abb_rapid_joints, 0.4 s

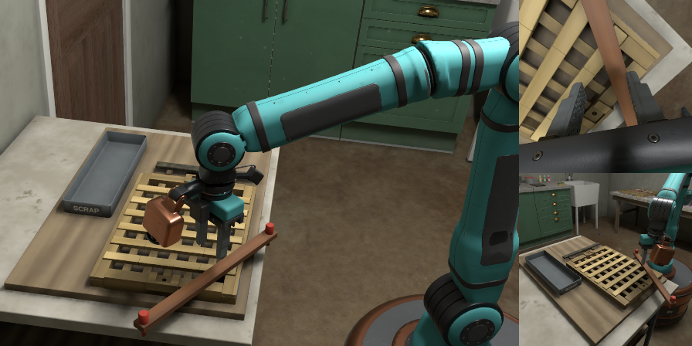R joints -12 0 110 -1 70 -34, 628 120 865, 0 -1 -100, -72 69 -1, 46. Camera 585 1082 1621, -3 -85 -52, -100 -1 8
MoveAbsJ [-12.1,0.0,109.9,-0.5,69.8,-34.2], vmax, fine, tool0;
g_MoveTo 45.7;

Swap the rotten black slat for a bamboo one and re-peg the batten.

MoveAbsJ [-13.4,0.3,111.2,-0.1,68.5,-38.5], vmax, fine, tool0;
